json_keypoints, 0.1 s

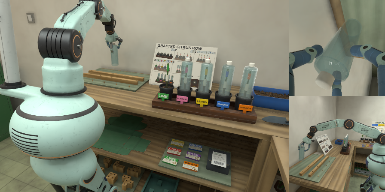R 780 237 205, 51 15 -85, -64 72 -26, 55, tips 0 -35 146, 29 17 146, -32 18 146. Base. Camera -596 -547 474, 86 33 -39, 36 -93 2
{"arm": {"points": [718.8, 219.5, 307.0, 803.7, 210.2, 214.8, 755.6, 263.9, 195.3], "thumb": [0.0, -35.2, 146.3], "index": [29.2, 17.1, 145.9], "middle": [-32.0, 18.3, 146.5]}, "base": [0.0, 0.0, 0.000]}

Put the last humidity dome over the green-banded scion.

{"arm": {"points": [697.7, 191.6, 340.8, 774.8, 183.1, 244.5, 738.9, 228.5, 230.2], "thumb": [0.0, -26.7, 143.9], "index": [21.6, 12.8, 144.0], "middle": [-22.6, 10.0, 143.5]}}
